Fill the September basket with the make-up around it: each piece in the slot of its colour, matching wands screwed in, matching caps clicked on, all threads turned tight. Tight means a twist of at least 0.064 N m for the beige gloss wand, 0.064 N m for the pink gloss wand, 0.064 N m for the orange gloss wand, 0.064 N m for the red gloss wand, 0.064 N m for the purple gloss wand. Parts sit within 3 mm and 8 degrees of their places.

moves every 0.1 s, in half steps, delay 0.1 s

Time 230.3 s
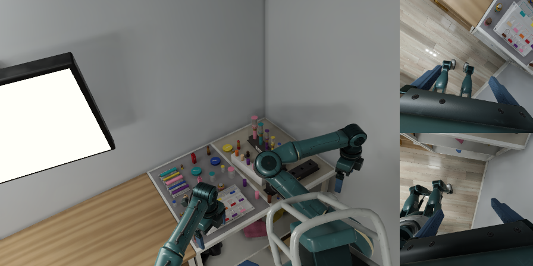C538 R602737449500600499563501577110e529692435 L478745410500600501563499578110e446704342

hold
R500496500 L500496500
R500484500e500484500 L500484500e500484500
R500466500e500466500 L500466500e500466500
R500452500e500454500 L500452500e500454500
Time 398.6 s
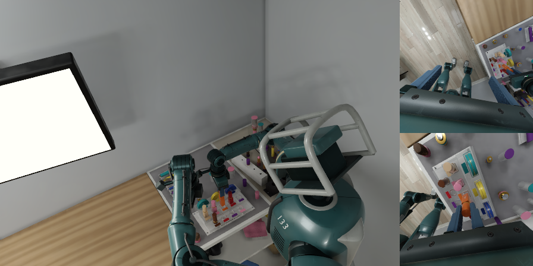C538 R486783487500600500469500595018e552732522 L463722420500600501517499599110e468681345

hold
R500506500
R499514498502500499500
R499518498
R500518500
R500522500
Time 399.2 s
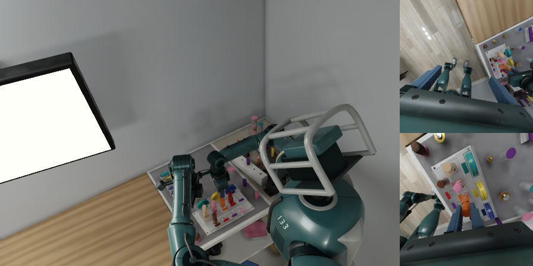C538 R486785487501600501469500595018e552733521 L463722420500600501517499599110e468681345

R500528500
R500530500
R500528500
R500520500
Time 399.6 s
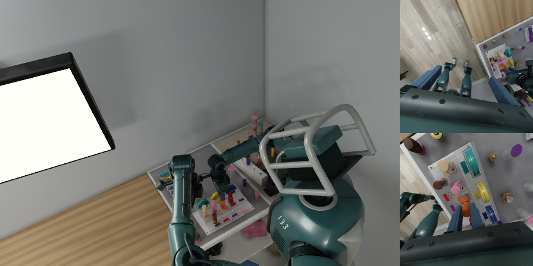C538 R486791487501600500469500595018e552736520 L463722420500600501517499599110e468681345

R500514500
hold
hold
hold
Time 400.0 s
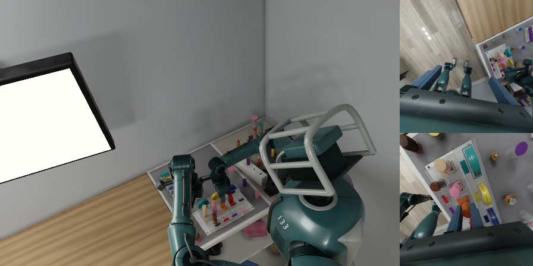C538 R486793487501600501469500595018e552736520 L464722419500600501517499599110e468681345

R500502500502542499500
R500502500502586499500
R500502500499604498500
R501502502499608498500
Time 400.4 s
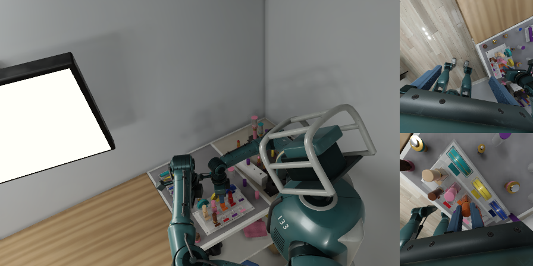C538 R486793487501600500517500598018e553738519 L464722419500600501517499599110e468681345

R501502502499606498500e503506497
R501502502499606498500
R501502502499606498500
R500502500501606498500
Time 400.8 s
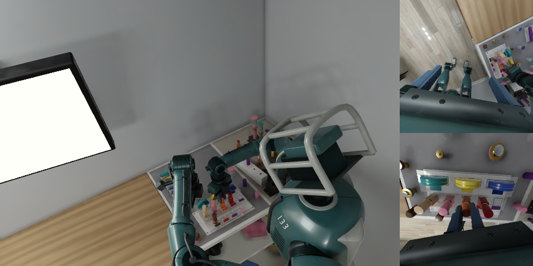C538 R486794487501600499581500558018e554740519 L464722419500600501517499599110e468681345

R500502500501606498500
R500502500499606498500
R501502502499604498500
R500502500499604498500
